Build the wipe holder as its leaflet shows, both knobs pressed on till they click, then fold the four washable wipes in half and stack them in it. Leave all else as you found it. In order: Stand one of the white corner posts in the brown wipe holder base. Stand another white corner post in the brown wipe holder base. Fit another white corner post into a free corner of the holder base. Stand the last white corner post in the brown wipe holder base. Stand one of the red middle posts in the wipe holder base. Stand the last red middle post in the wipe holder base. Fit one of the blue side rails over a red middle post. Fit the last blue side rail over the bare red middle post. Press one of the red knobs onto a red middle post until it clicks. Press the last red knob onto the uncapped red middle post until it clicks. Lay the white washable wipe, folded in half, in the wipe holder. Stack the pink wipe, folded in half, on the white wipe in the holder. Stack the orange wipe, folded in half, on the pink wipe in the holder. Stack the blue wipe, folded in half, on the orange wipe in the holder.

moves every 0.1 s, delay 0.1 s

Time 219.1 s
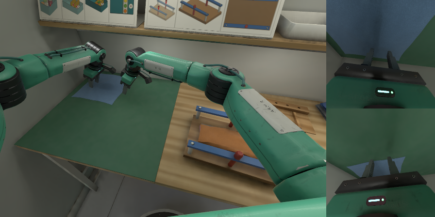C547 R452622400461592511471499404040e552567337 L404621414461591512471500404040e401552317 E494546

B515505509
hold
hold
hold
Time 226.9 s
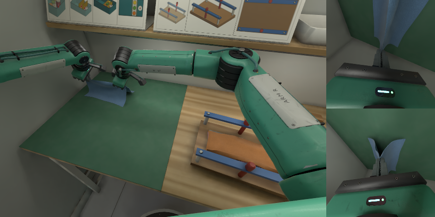C546 R451608393470586542473534410002e555553341 L402607408471586542472534410002e376544303 E494546

R509475477 L508474477
R508480482 L507479481
R506486487 L506485487
R504493493 L503493494
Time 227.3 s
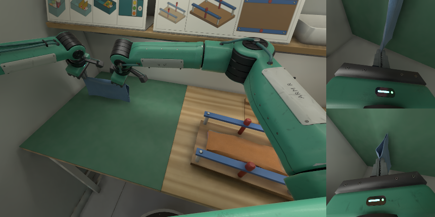C546 R453599385470586542472534410002e560547341 L405598400471586542472534410002e371539298 E494546

L502497498
hold
hold
hold
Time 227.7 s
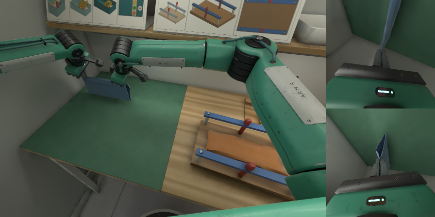C546 R454599384470586541473534410002e561546341 L405597398471586541472534410002e371539297 E494546

B492498495
B478493487
B462489478
B454487472
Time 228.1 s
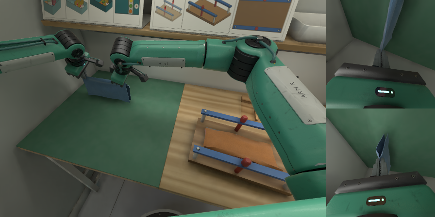C547 R455599383470586541473533410002e561545341 L406598398471587541473533410002e371538296 E494546

B453487471
B461488476
B474492484
hold
